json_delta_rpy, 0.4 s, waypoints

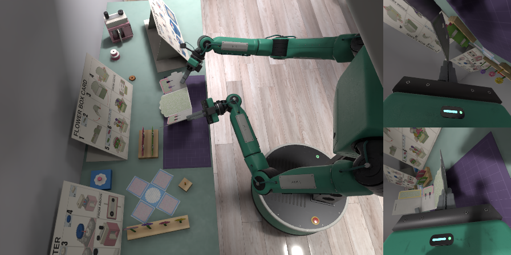R 793 -172 891, 39 70 -60, 5 -66 -75, 1. L 706 41 923, 84 53 -4, -49 73 -48, 0. Base. Camera 535 608 1989, 13 -44 -89, -97 -23 -2

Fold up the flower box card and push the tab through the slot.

{"right": {"position": {"x": 1.5, "y": 6.2, "z": 7.6}, "rotation": {"roll": -10.3, "pitch": -7.0, "yaw": 6.3}, "grip": 0.00}, "left": {"position": {"x": 1.7, "y": -15.7, "z": 15.4}, "rotation": {"roll": 17.2, "pitch": 5.7, "yaw": -2.0}}, "base": {"forward": 0.1, "left": 0.2, "turn_left": 0.0}}
